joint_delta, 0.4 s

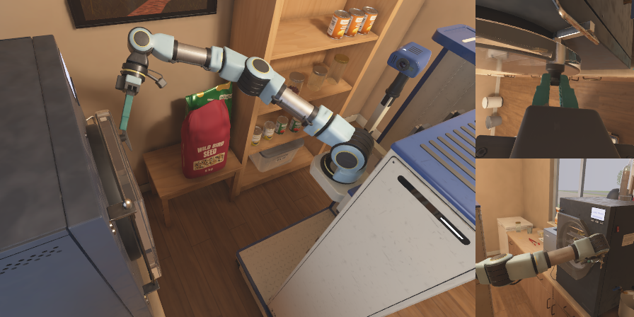R joints 61 72 91 42 -32 84 -3, 814 -438 1229, 47 61 -64, 0 -73 -69, 12. Torso joints 751. Camera 869 204 1823, -39 -52 -76, -87 47 12

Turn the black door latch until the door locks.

R494522512468531519501488
